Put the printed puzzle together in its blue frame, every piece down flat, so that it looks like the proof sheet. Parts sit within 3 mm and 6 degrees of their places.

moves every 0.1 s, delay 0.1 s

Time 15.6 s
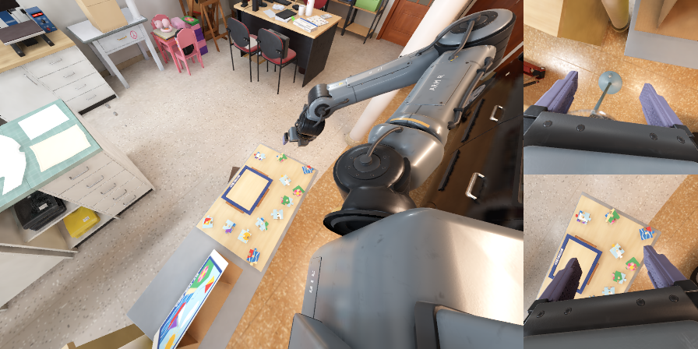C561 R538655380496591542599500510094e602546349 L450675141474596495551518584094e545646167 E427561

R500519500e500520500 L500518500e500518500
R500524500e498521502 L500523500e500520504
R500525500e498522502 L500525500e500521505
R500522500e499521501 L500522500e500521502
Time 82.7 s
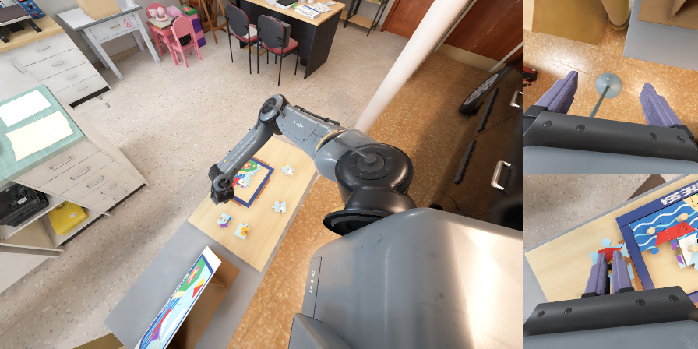C561 R452704336468591528566499575010e520592360 L451672140474596495552518583094e546643165 E427561

R519500516500481500500
R520500515499481500500
R519500515499482500500
R519500515500482500500
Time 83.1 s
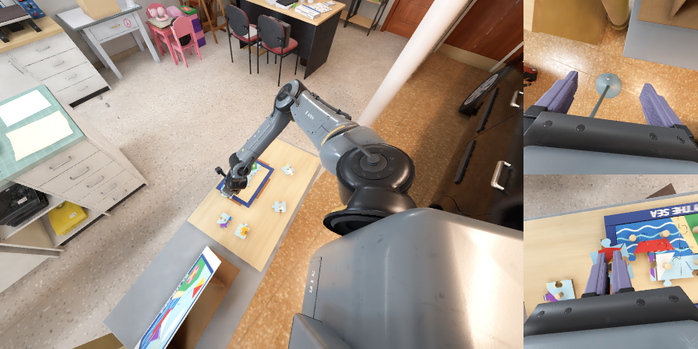C561 R461703343462591518542500591010e533586366 L451672140474596495552518583094e546643165 E427561

R520500515500481501500
R520500515500481500500
R521501515500481500500
R520500515500482500500
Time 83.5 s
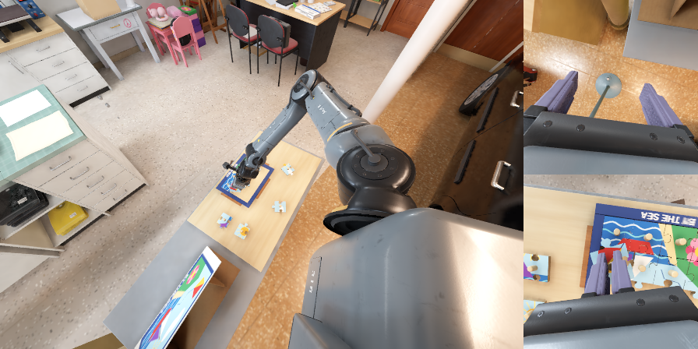C561 R469703349458591507515500599010e544581368 L451672140474596495552518583094e546643165 E427561

R520500516500482500500
R520500516500482500500
R520500515500481500500
R520500515500481500500
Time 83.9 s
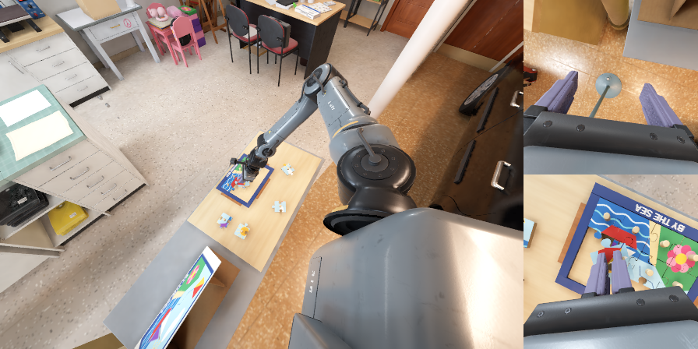C561 R479703356458591495487500599010e552578369 L451672140474596495552518583094e546643165 E427561

R520500515500482500500
R521500515500482500500
R521500515500482499500
R521501515500482499500
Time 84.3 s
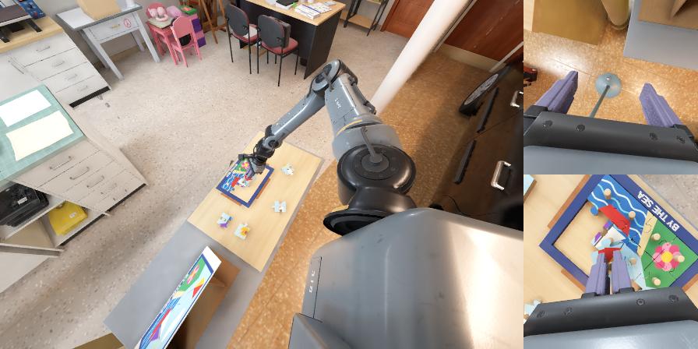C561 R488703363461590483460499592010e556576369 L451672140474596495552518583094e546643165 E427561

R521500516500482500500
R521500516500481500500
R520503515500482500500
R519506514500483500500
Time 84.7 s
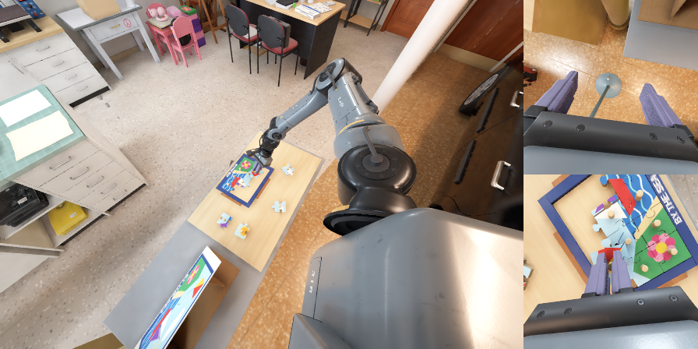C561 R497703370467591473436499577010e557576369 L451672140474596495552518583094e546643165 E427561

R516511511500486499500e493509499
R512514509500490499500e490511499
R507514504500494500500
R502510502
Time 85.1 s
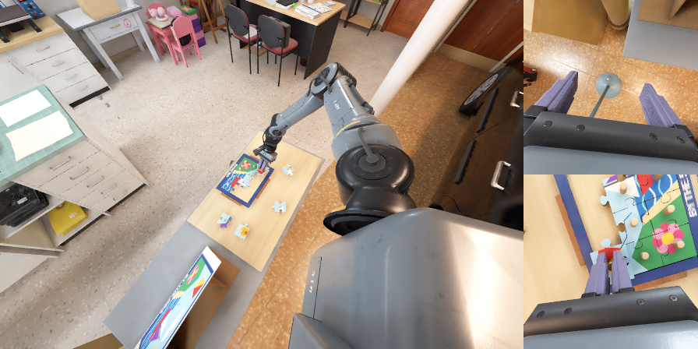C561 R503708374473591467423500563010e553580369 L451672140474596495552518583094e546643165 E427561

hold
R500501500
hold
hold
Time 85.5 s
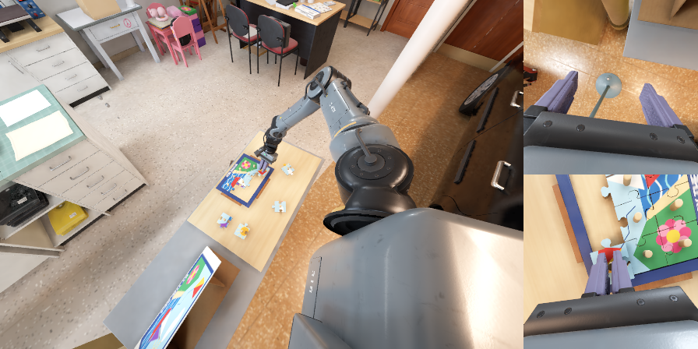C561 R503710374473591467422500563010e552581369 L451671140474596495552518583094e546643165 E427561

R500503500500499500500
R499507500500498500500
R499507499
R500505500
R501506501
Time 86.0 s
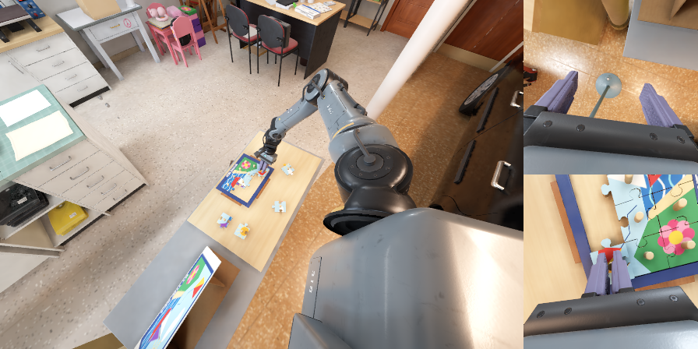C561 R503713374474590466421500561010e550583368 L451671140474596495552518583094e546643165 E427561

R500506500
R499504500
hold
hold
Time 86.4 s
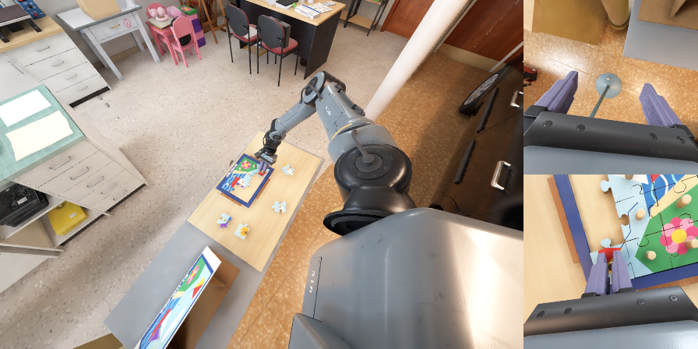C561 R503714374474590466421500561010e549584368 L451672140474596495552518583094e546643165 E427561

R499502500500500500511
hold
hold
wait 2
R500501499
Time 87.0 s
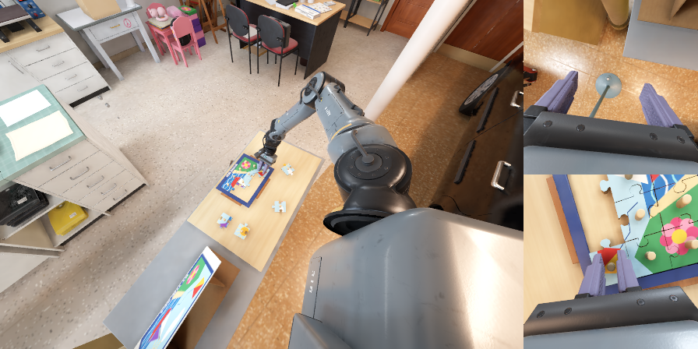C561 R503715374474590466421500561021e549584368 L451671140474596495552518583094e546643165 E427561

R501496500500500500537
R501489501
R499483498
R494478492500499500500
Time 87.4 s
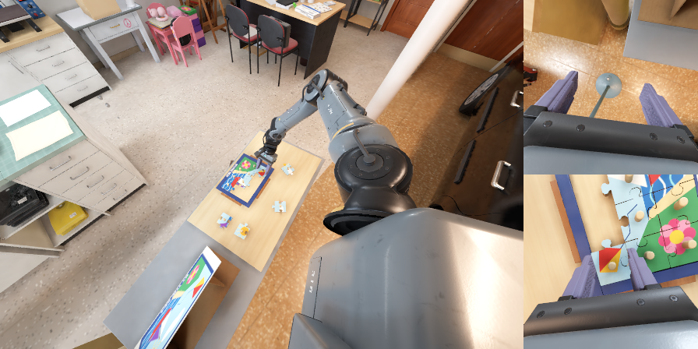C561 R503710374474590466421500561058e552581369 L451671140474596495552518583094e546643165 E427561

R487479482500498500500
R480485471500497500500
R474493462500496499500
R471497459500496499500
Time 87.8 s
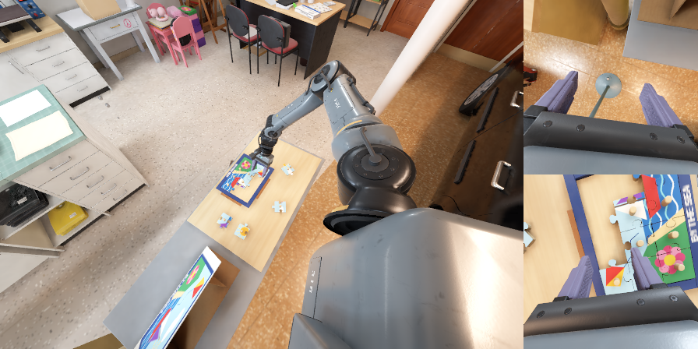C561 R495704362476591466418500558058e553577369 L451671140474596495552518583094e546643165 E427561

R470499457501495500500
R471500457501495500500
R470500457500496500500
R471500458500496499500e471507496
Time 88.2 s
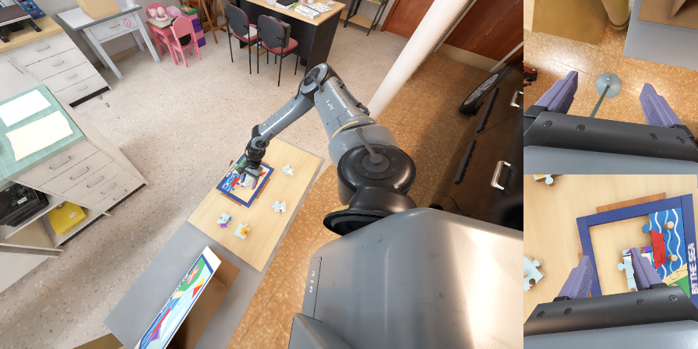C561 R482704344478591465415500552058e544580368 L451671140474596495552518583094e546643165 E427561

R471500458500496499500e468506495
R470500458501496500500e466508493
R471501457501495500500
R471503457500495500500
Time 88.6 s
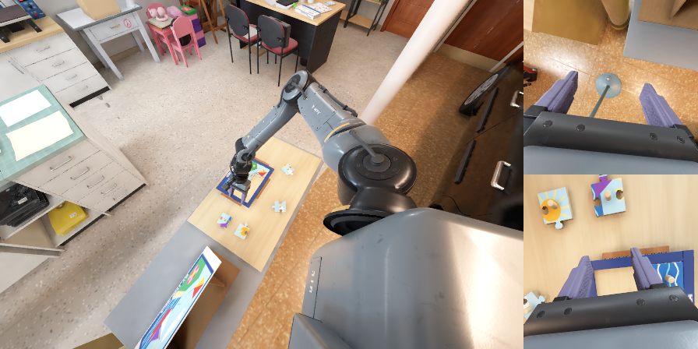C561 R469704325482592465411500546058e530584365 L451672140474596495552518583094e546643165 E427561

R471507459500496500500
R473511461501496500500
R478511467501497500500
R485509478500498500500
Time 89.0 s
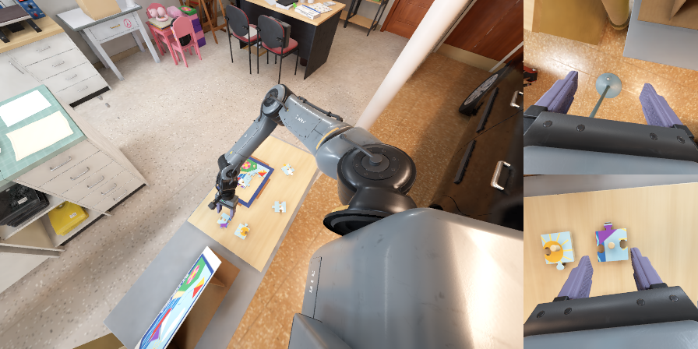C561 R457708308484592464409500541058e515590358 L450672140474596495552519583094e546643165 E427561

R492506489
R497502496
hold
hold
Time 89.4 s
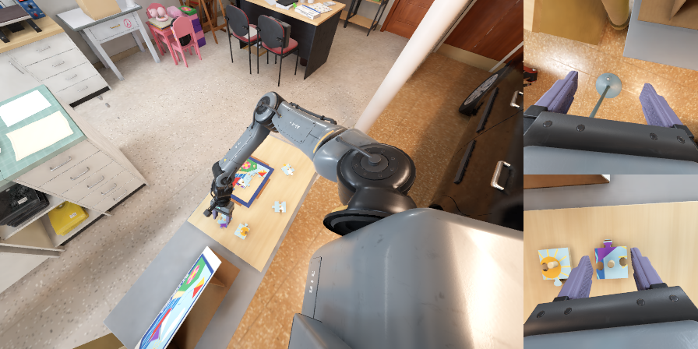C561 R455710305484592464408500540058e512592356 L451672140474596495552518583094e546643166 E427561

hold
R501508500500500500466
R502515499
R502515499
R501510500
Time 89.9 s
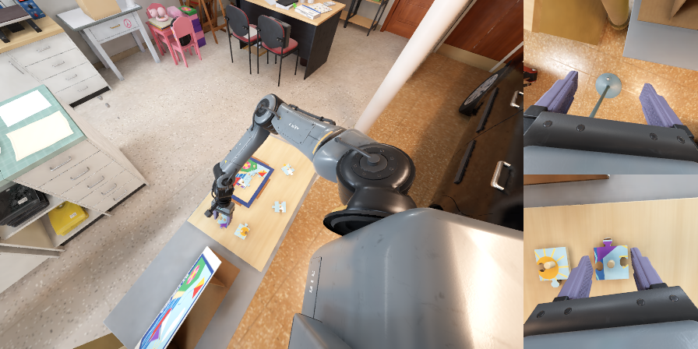C561 R456714305484592464408500540058e511595355 L451672140474596495552518583094e546643166 E427561

R501505501
R500502500
hold
R500500500500499500460
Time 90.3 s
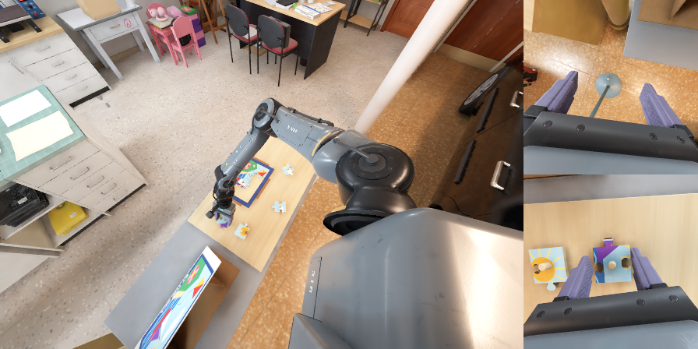C561 R456716305484592464408500540048e511596354 L451672140474596495552518583094e546643166 E427561

R500500500500499500460
R500500500500500500500
hold
R500499500
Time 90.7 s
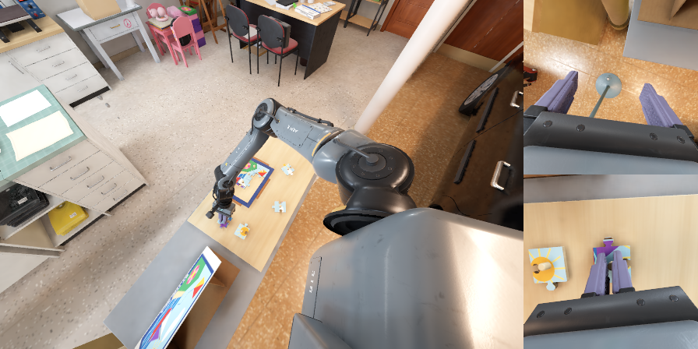C561 R456716305485592464408500539010e511595354 L451672140474596495552518583094e546643166 E427561

R500493500
R500486500
R500479502500503500500
R500475503500506500500
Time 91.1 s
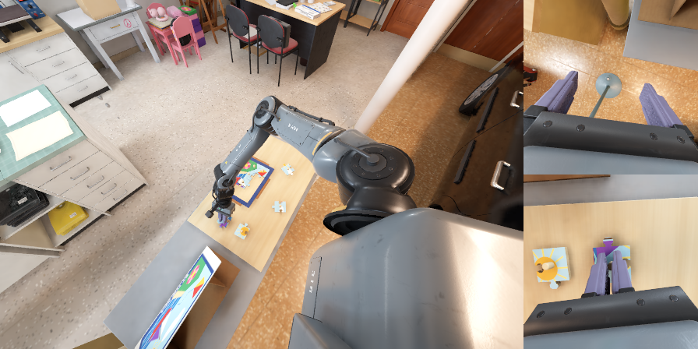C561 R456712305484592464408500540010e513592357 L451672140474596495552518583094e546643166 E427561

R500479505500510500500
R501487507500515500500e513492509
R502494508500518500500
R502499509500519500500
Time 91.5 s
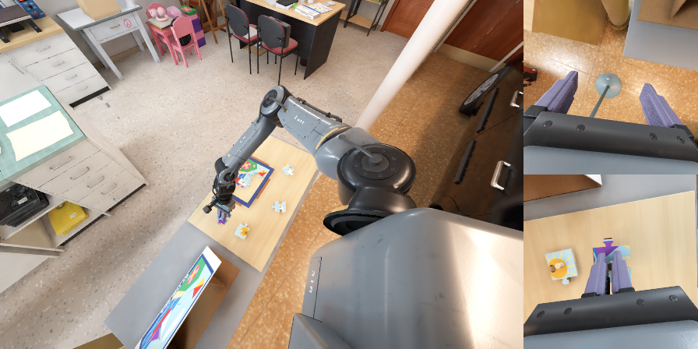C561 R456704308478592468417500556010e519589361 L451672140474596495552518584094e546643165 E427561

R502500509499519500500
R502500509500519500500
R501500510500519500500
R501500509500519501500
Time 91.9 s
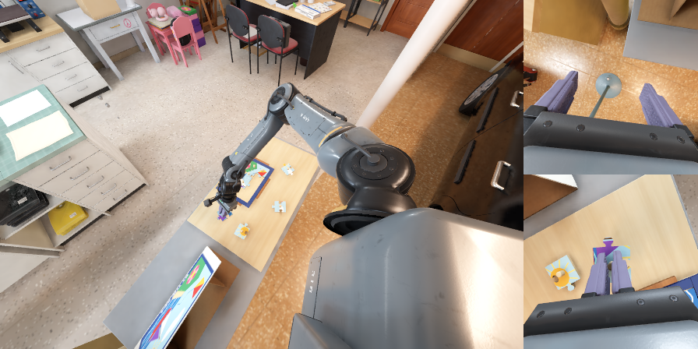C561 R457704312470592475437500578010e525589362 L451672140474596495552518583094e546643165 E427561

R502500510500519501500
R503500510500519500500
R502500510500519500500
R501500509500519500500
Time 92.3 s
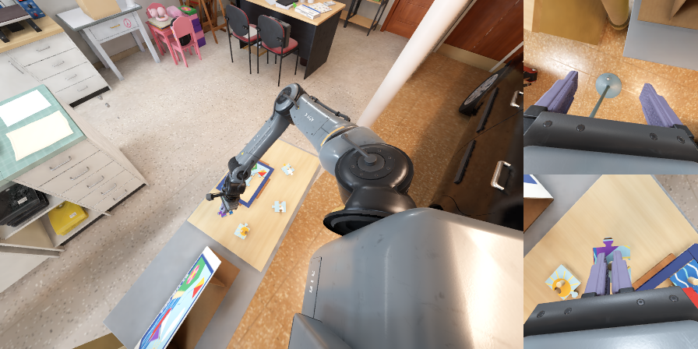C561 R458704316463592485462500593010e529590363 L451672140474596495552518583094e546643165 E427561

R502500509500519500500
R503500510500519500500
R502500510500519500500
R503500510500519500500e500500500
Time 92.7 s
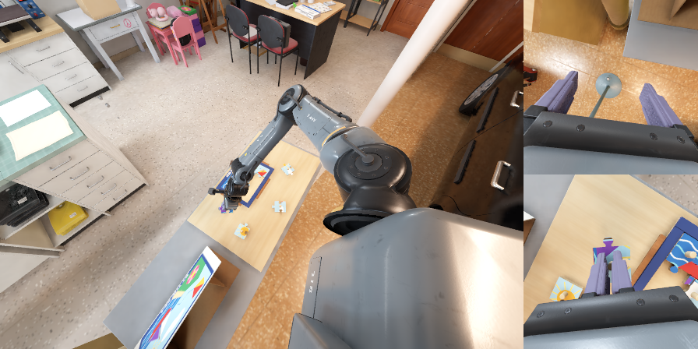C561 R459703320461592496491500600010e531592363 L451672140474596495552518583094e546643165 E427561

R503500509500519500500
R502500510501519500500
R503501510501519500500
R503500510500519500500
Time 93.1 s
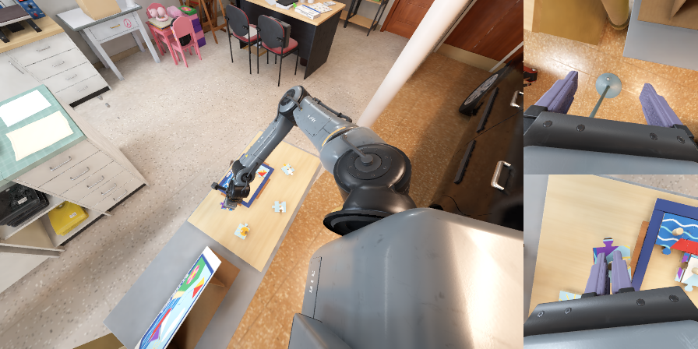C561 R460704325461592508520500598010e531593363 L451672140474596495552518583094e546643165 E427561

R503500509500519500500
R503500509500519500500
R503500510500519500500
R503500511500519500500
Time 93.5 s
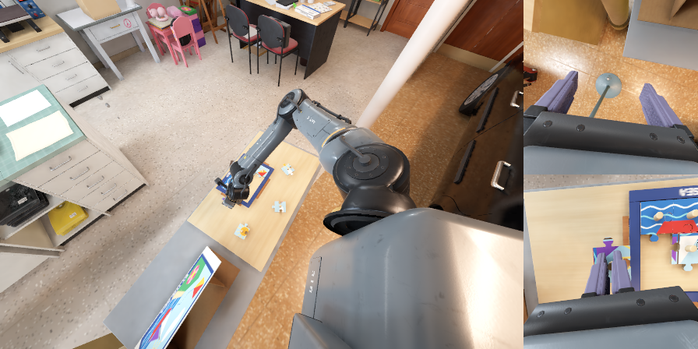C561 R461704329465592519547500588010e530595362 L451672140474596495552518583094e546643165 E427561

R503500510500519500500
R504500509500519500500
R504500509500519500500
R504500509501519500500
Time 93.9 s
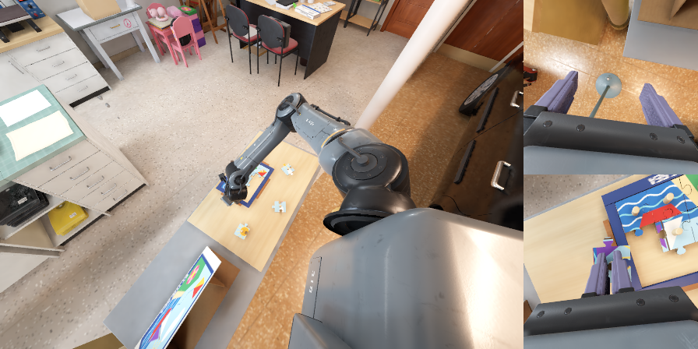C561 R463704333472592528571501571010e529598361 L451672140474596495552518583094e546643165 E427561

R504500509500519499500e490505495
R503500509500519500500
R503499510500519500500
R505500508500519499500
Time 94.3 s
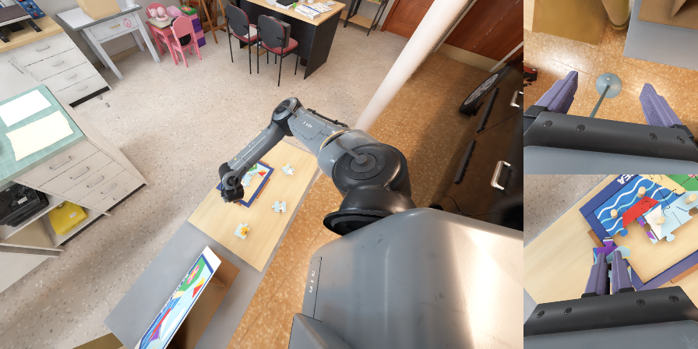C561 R465704337481592535588501547010e525600358 L451672140474596495552518583094e546643165 E427561

R504500508500519500500
R503500509500519500500
R505500509500519500500
R504500509501519500500
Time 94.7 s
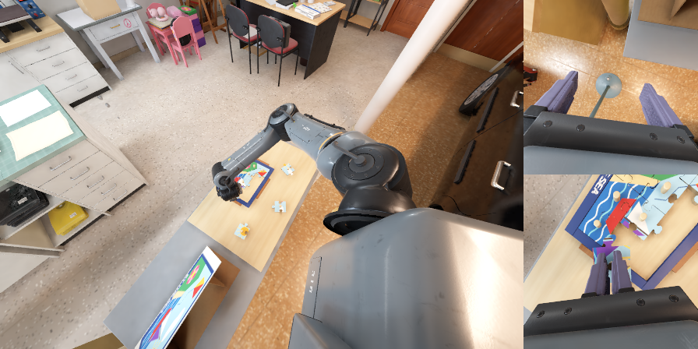C561 R467704342493592539599501516010e523603356 L451672140474596495552518583094e546643165 E427561

R504500508500519500500
R504500508500519500500
R504500508500519499500e489500495
R504501508500519499500e485495496
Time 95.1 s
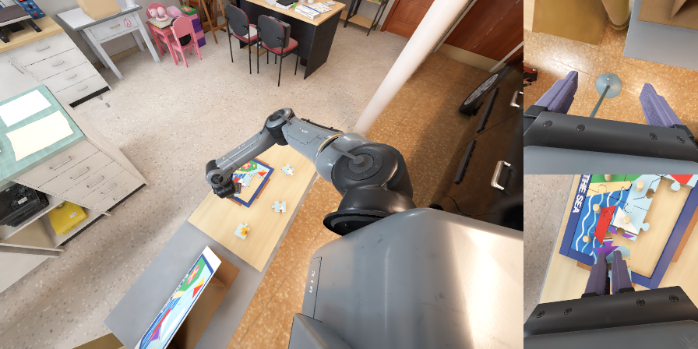C561 R469704345503592539600500491010e519605354 L451672140474596495552518583094e546643165 E427561

R503502508500519500500e485492498
R504505508500518500500e485492497
R504510506500515500500e487495496
R502514504500510500500e491501494
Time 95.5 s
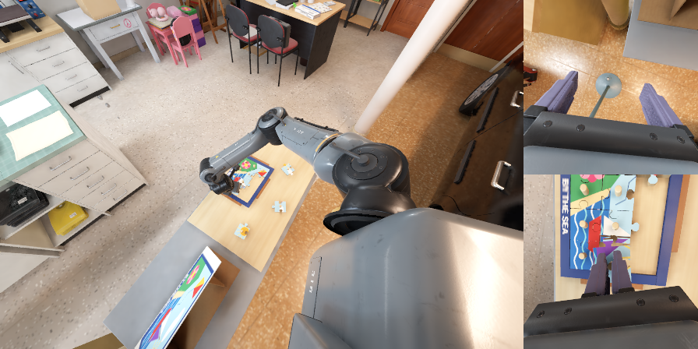C561 R470705348514592537593500463010e513602352 L451671140474596495552518583094e546643165 E427561

R501513502500505500500
R501510501500502500500
R500506500
hold
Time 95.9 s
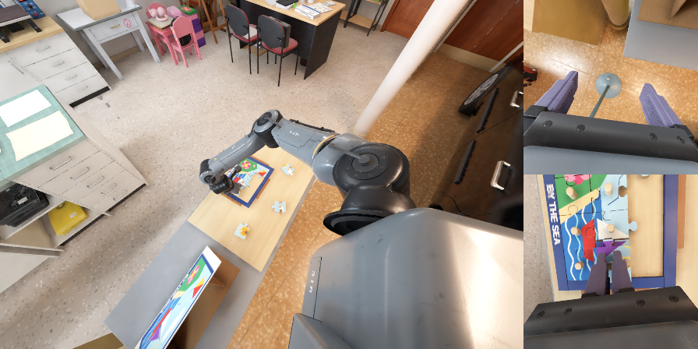C561 R471711349517592536590500457010e511604350 L451672140474596495552518583094e546643166 E427561

hold
hold
R500503500
R500506499
R501506499
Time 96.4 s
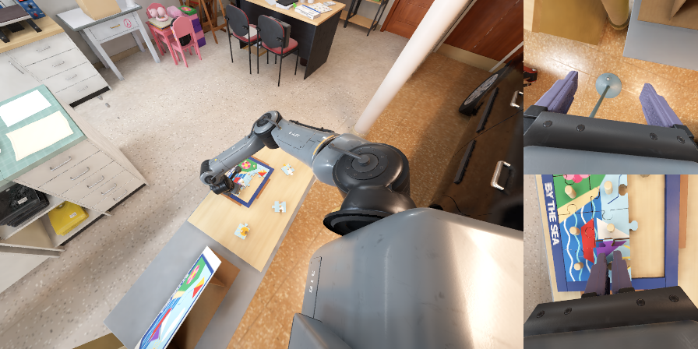C561 R471712349517592536590500457010e511604350 L451672140474596495552518583094e546643166 E427561

R500505500
R500506500
R500506500
R500504500
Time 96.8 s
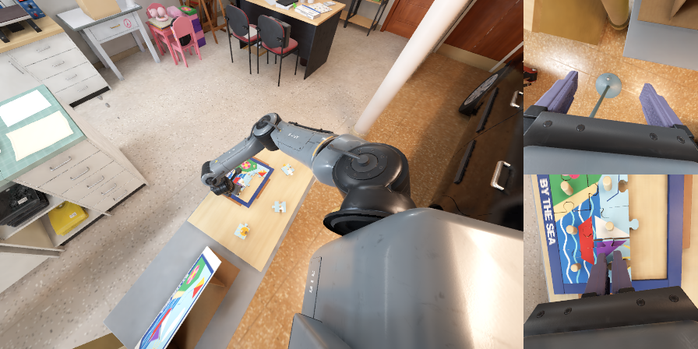C561 R471714349517592536590500457010e511606349 L451672140474596495552518583094e546643166 E427561

hold
R500501500
hold
R500501500500500500511
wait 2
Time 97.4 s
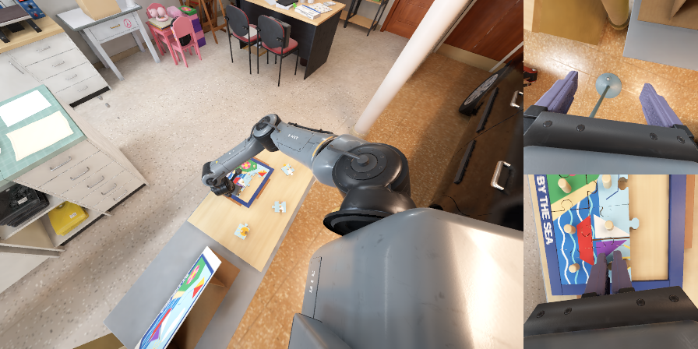C561 R471715349517592536590500457016e511606349 L451672140474596495552518583094e546643166 E427561

hold
R500498500500500500537
R500493500
R501487500
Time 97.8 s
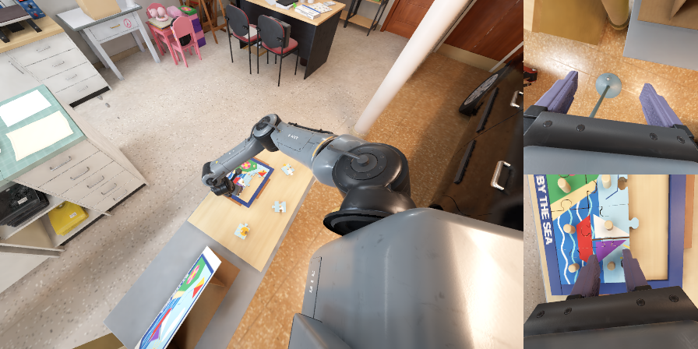C561 R471714349517592536590500457050e511605349 L451672140474596495552518583094e546643166 E427561

R505481498500498500500
R511478496500495500500
R522482492500491500500
R531488488499487500500
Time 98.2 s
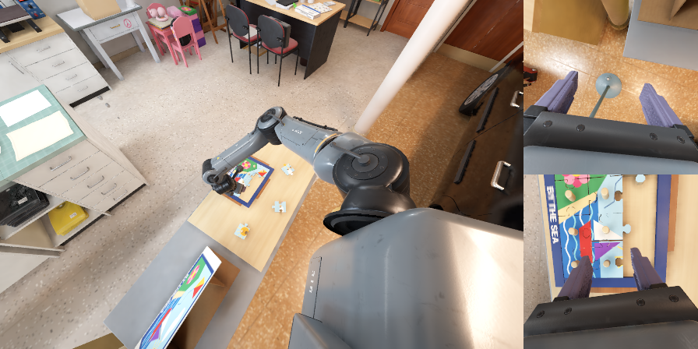C561 R476705347514592537593501464058e517601355 L450672140474596495552518583094e546643166 E427561

R538495485499485500500
R539499485499484500500
R539501484499484499500
R539501484499484500500
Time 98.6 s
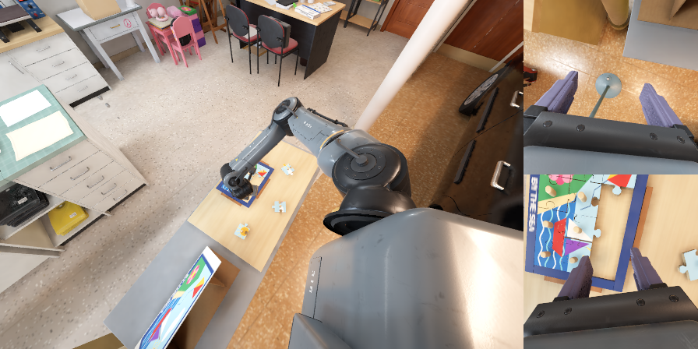C561 R493704340505592538599500487058e530598360 L451672140474596495552518583094e546643166 E427561

R539501484499484500500e526492509
R540501484499484500500e526491508
R539502484499484500500e528490508
R539505484499484500500
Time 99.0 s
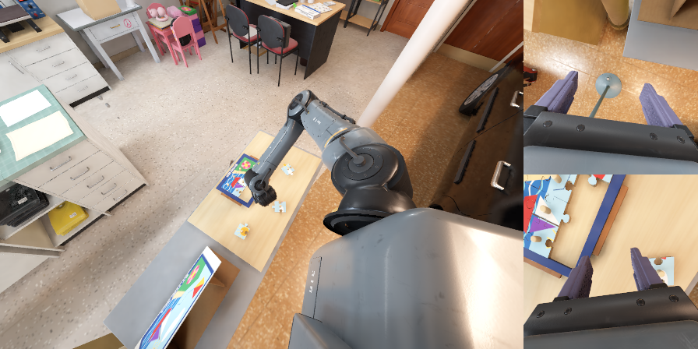C561 R510705333496593537599500512058e541595364 L451672140474596495552518583094e546643165 E427561

R535508485499485500500
R530510487499487500500
R524510490500490500500
R517508493500493500500
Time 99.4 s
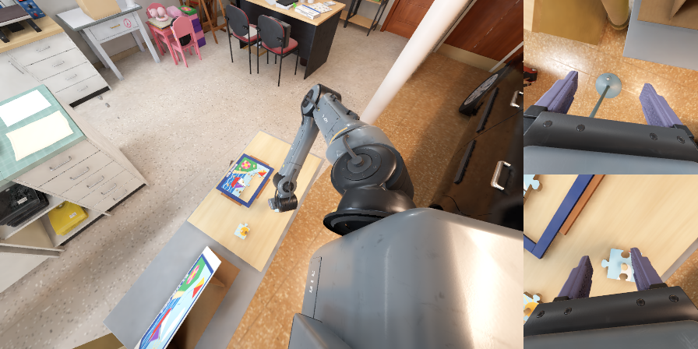C561 R524708327489593535595500531058e550591366 L451672140474596495552518583094e546643165 E427561

R509506496499495500500
hold
hold
hold
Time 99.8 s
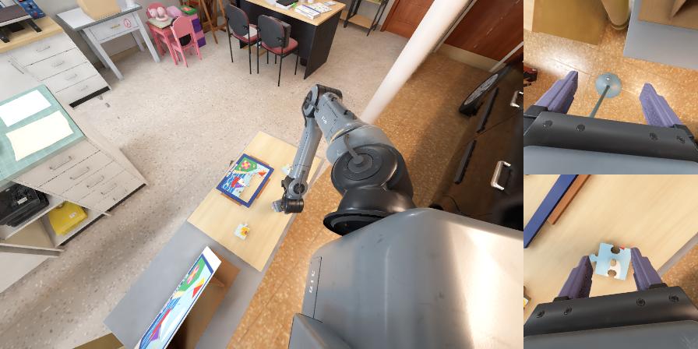C561 R526710326488593533594500535058e550591366 L451672140474596495552518583094e546643165 E427561

R500501499500500500466
R501507500e503506498
R501513501e504509497
R501514501e500509497
R499510500
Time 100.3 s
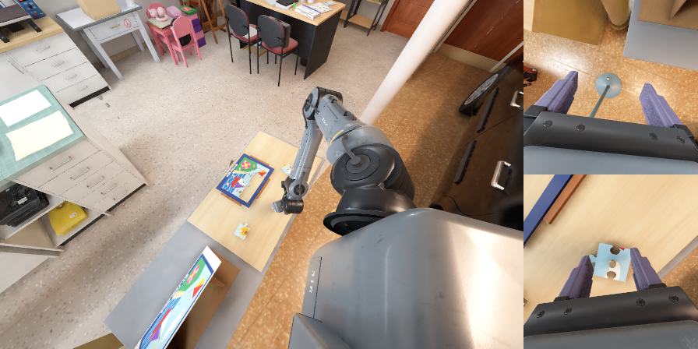C561 R527713326488593533594500535043e551594365 L451672140474596495552518583094e546643165 E427561

R499505500
R500502500
hold
R500500500500500500476
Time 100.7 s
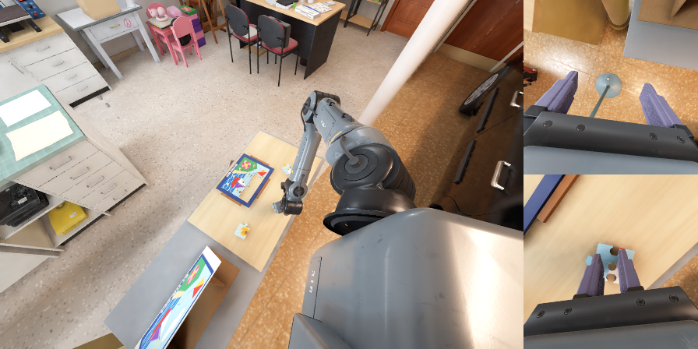C561 R526716326488593534594500535024e550595364 L451672140474596495552518583094e546643165 E427561

hold
hold
hold
hold
hold
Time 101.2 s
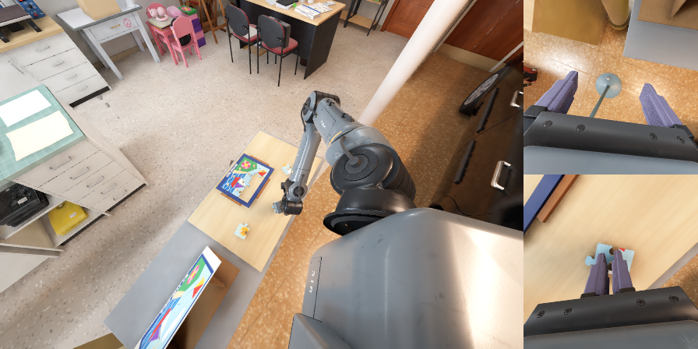C561 R526716326488593534594500535010e550595364 L451672140474596495552518583094e546643165 E427561

R500499500
R500493500
R500486501
R497480505500502500500
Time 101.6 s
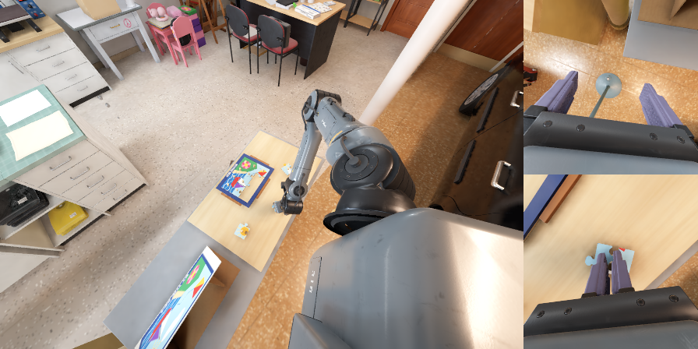C561 R526712326488593533594500535010e552593365 L451672140474596495552518583094e546643165 E427561

R492476512500505500500
R484480521500508500500
R478487531500511500500
R474494537500513500500
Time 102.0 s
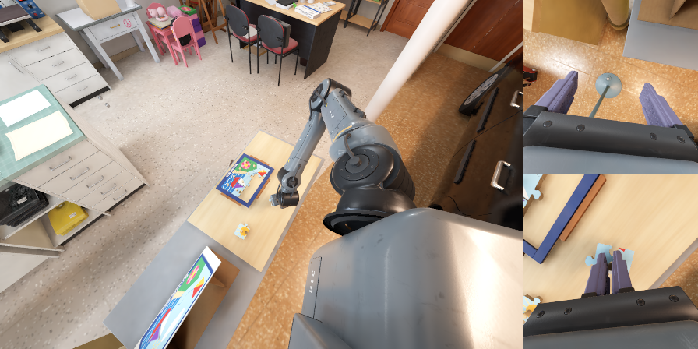C561 R520704335491593534597500524010e555587367 L451672140474596495552518584094e546643165 E427561

R473498539500515500500
R473500538500515499500
R473500538500514499500
R472502537501514500500e481503499
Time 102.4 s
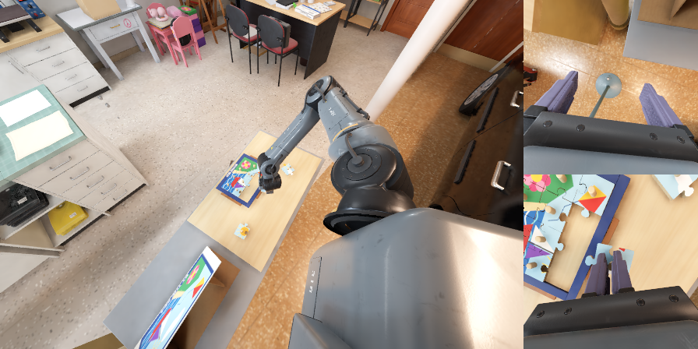C561 R508704352499594535600500502010e550587367 L451672140474596495552518583094e546643165 E427561

R474505536501514500500e480505498
R478510529500511500500e482507497
R485514521500508500500e485509496
R492513511e490507497
